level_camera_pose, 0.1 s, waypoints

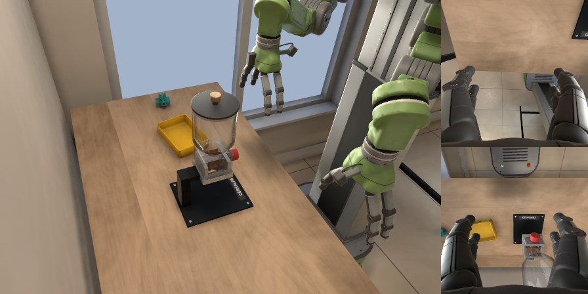R 135 527 814, 0 100 0, 41 0 -91, 126, tips 18 -74 147, 18 74 147, -18 74 147, -18 -74 147. L 299 554 448, 0 100 0, -41 0 91, 126, tips 18 74 147, 18 -74 147, -18 -74 147, -18 74 147. Base. Camera 1559, 3 66 75, 100 -5 0
R534632454500600500541500409126t500500500i500500500m500500500r500500500 L575638362500600500459500591126t500500500i500500500m500500500r500500500 B500500500

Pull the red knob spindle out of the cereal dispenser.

R534640453 L575647362500600500459500591126
